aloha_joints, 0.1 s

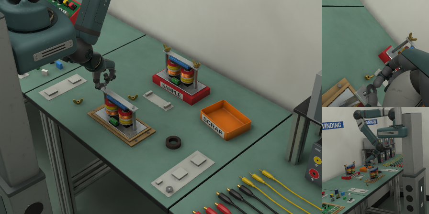R joints -15 79 137 -73 0, 322 86 127, 0 0 -100, 97 26 0, 6, tips 17 31 107, 18 61 108, 6 44 67. Torso joints 935. Base. Camera -419 -1095 1136, 50 60 -62, 76 -65 -1
[-0.263, 1.385, 2.384, -1.272, 0.003, 0.06, 0.017, 0.031, 0.107, 0.018, 0.061, 0.108, 0.006, 0.044, 0.067, 0.935, 0.000, 0.000, 0.000]

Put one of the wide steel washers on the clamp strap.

[-0.265, 1.387, 2.382, -1.275, 0.000, 0.03, 0.017, 0.032, 0.106, 0.019, 0.057, 0.107, 0.006, 0.044, 0.067, 0.935, 0.000, 0.000, 0.000]
